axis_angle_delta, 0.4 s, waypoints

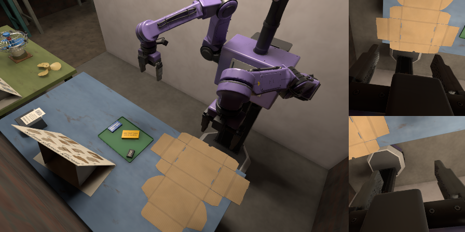R 434 -363 405, 0 0 -100, 0 -100 0, 94. L 603 90 488, 0 0 -100, 0 -100 0, 94. Base. Camera 983 194 1017, -51 -38 -77, -62 79 2

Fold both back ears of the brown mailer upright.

right position: 0.0 0.0 0.0
left position: 2.6 1.8 -15.3; rotation: -0.23 0.50 0.84 10.1
